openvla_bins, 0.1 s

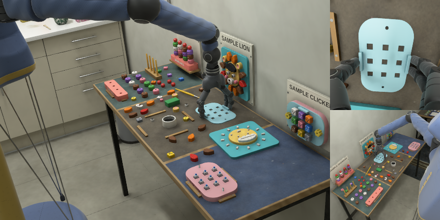R 231 -5 1977, 11 89 45, 88 -30 37, 119, tips 0 -72 177, 15 69 178, -15 69 178. Base. Camera 1735, -11 -89 -45

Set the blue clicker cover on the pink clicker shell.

127 127 127 128 128 128 173 128 129 128 128 126 128 128 126 128 128 128 128
